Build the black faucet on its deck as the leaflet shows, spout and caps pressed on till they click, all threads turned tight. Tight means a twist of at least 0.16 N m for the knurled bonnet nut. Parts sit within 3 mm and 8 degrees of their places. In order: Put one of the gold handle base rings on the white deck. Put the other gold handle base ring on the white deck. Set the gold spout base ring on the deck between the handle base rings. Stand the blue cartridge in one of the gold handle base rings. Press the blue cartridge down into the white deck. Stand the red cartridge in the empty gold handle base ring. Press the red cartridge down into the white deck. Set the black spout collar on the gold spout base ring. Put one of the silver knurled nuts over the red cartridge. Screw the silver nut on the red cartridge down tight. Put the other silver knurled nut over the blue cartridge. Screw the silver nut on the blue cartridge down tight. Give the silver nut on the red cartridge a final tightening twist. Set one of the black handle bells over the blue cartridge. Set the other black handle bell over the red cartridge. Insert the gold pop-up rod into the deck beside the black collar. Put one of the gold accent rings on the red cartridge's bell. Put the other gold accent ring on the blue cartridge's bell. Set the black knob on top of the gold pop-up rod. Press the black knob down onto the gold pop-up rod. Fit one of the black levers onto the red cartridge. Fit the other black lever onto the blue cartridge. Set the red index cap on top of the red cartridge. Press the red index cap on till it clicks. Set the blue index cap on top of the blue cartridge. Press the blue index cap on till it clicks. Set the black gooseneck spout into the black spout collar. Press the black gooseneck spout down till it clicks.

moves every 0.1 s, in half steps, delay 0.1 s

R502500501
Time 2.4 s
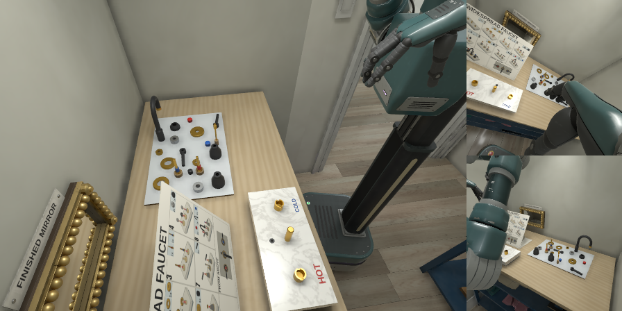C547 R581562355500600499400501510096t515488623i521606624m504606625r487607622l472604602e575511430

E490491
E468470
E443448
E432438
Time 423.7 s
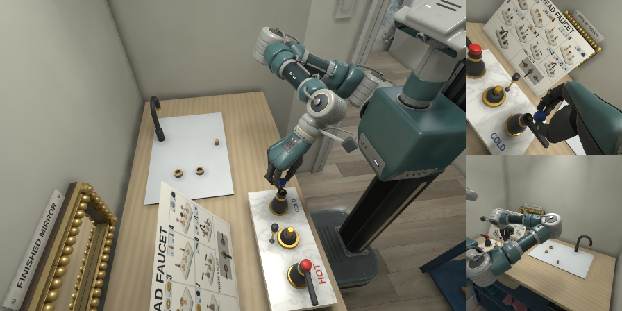C547 R531634349499600498411499454017t515531624i524564625m506562625r490542560l478541554e530583441

R506526491
R505524495
R502520499500500500500
R502512499
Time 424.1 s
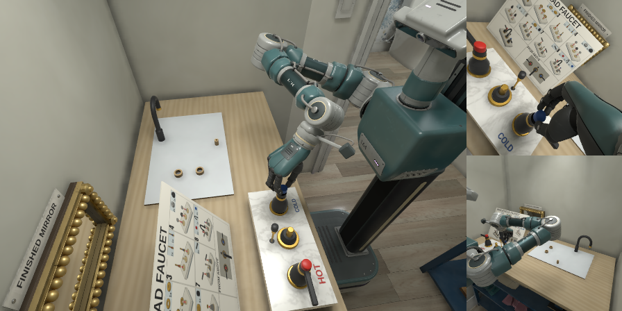C547 R532639347503600496411501454017t515531624i524564625m506562625r490542560l478541554e529587440

hold
hold
R502500499
hold
hold
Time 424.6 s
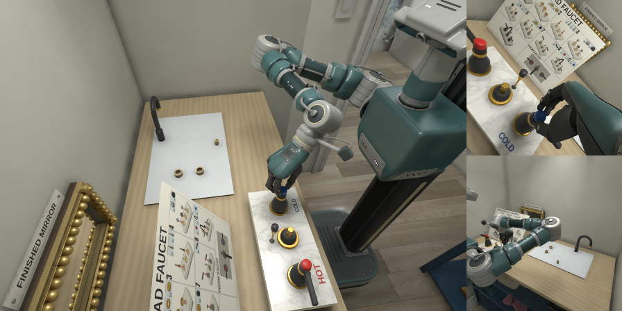C547 R532641347503600496411501454017t515531624i524564625m506562625r490542560l478541554e528588440

hold
R502502499
hold
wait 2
Rt500502500i500499500m500499500
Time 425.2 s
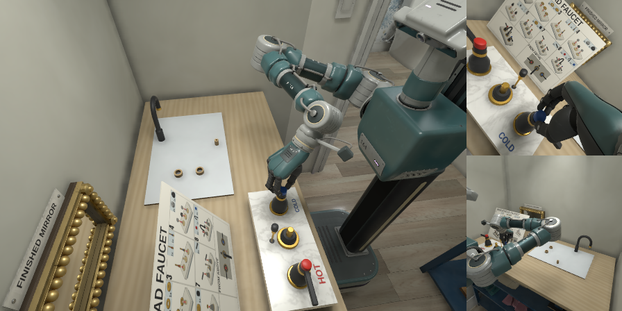C547 R532641348503600496411501454017t515531624i524564625m506562625r490542560l478541554e528588440

Rt500499500i500499500m500499500
Ri500501500m500501500
Rt500499500i500502500m500502500
Rt500498500i500503500m500503500
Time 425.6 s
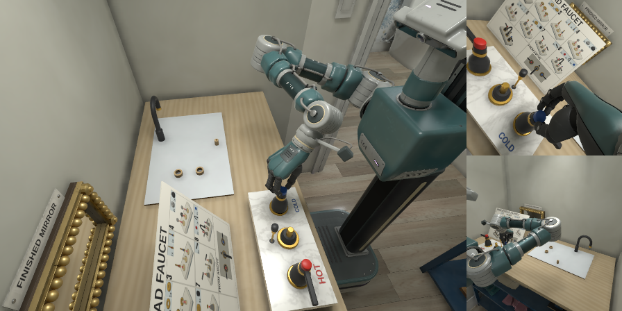C547 R532641348503600496411501454019t515530624i524564626m506563625r490542560l478541554e528588440

Rt500497500i500504500m500503500
Rt500496500m500504500r500499501l500499501
Rr500499503l501499503
Rt501498500r500498503l501498503
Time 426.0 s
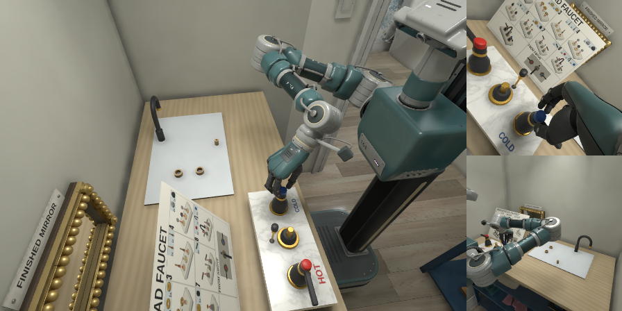C547 R532641348503600496411501454026t514527624i524568626m506567625r490541561l478540555e528588440

Rm500501500r500499503l501499503
R502492499501500502500r500500502l500500502
R504480499504500509500t500499500r500500502
R497474493506500510500l500500501
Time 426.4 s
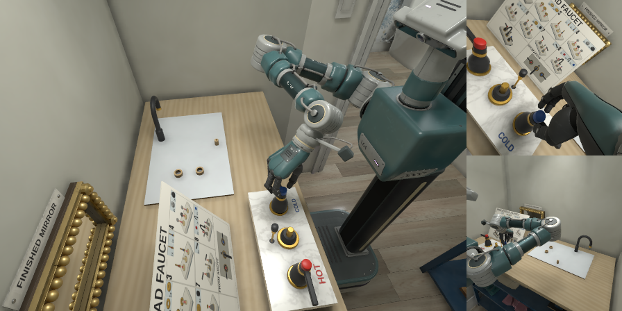C547 R532640348502600496411500454028t515525624i524569626m506568625r490540565l479539558e528588440

R487478487r500500501
R477488484501500502500
R478500489
R486508490
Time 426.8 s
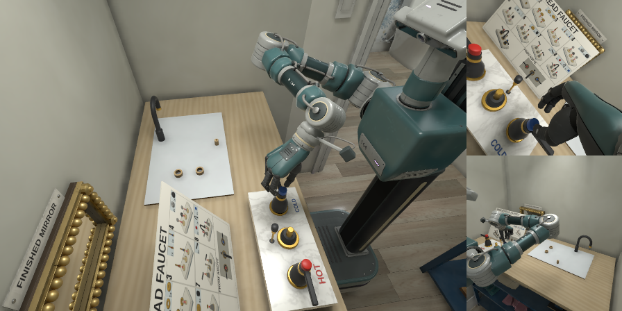C547 R529636346498600499411498454029t515525624i524569626m506568625r490540566l478539559e529585437

R495512495
R501516496
R502522499
R502530499
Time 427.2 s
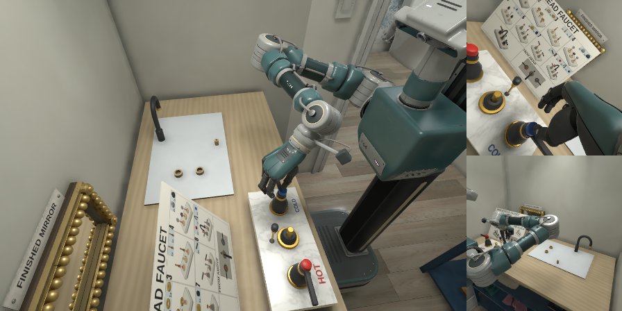C547 R528638345498600498411497454029t515525624i524569626m506568625r490540566l478539559e528586437

R502536499e496512499
R502528500
R500508500
R505494503t502498502
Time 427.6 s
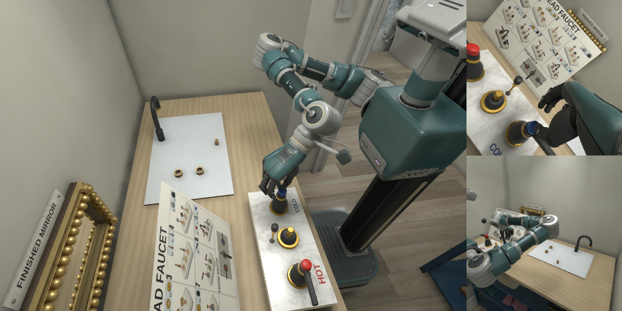C547 R528638345499600498411498454027t514527623i524569626m506568625r490540566l478539559e528586437

R521488509t501497502
R532492514t501498501
R530504513t500500499
R517518506t500501499
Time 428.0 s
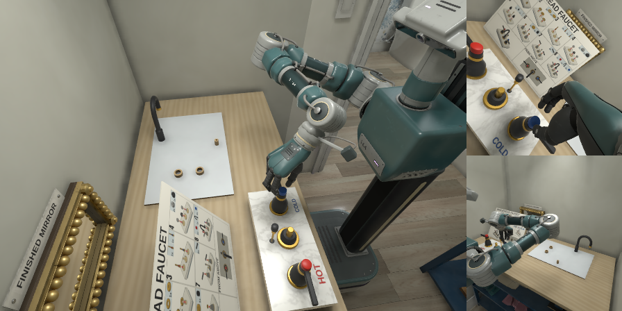C547 R531637347498600499411498454030t515524625i524569626m506568625r490540566l478539559e529585437

R506528501
R504524499
hold
R502502499
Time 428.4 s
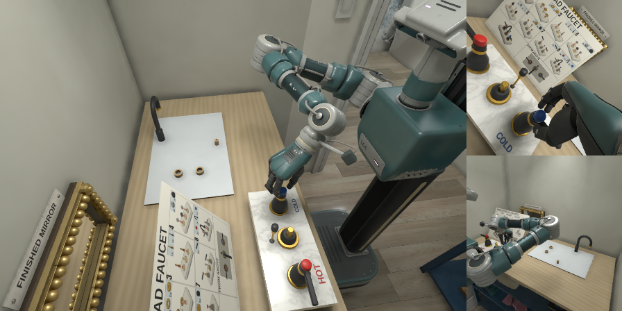C547 R533642348498600499411497454029t515525624i524569626m506568625r490540566l478539559e528587437

hold
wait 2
Rt500502500i500497500m500498500
Rt500504500i500494500m500496500
Rt500504500m500496500
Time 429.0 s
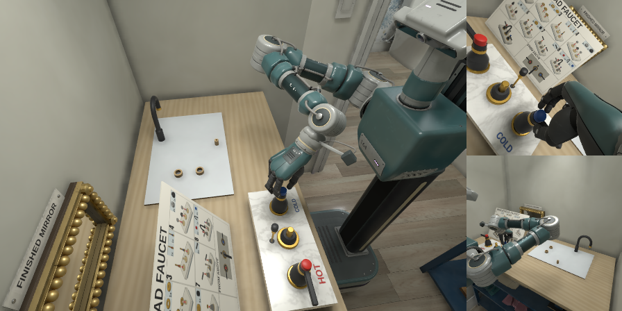C547 R533642348498600499411497454027t515526624i524567626m506567625r490540566l478539559e528587437

Rt500504500i500494500m500496500
Rt499504500i499499499m500496500
Rm500496500
Rt500499500m500495500
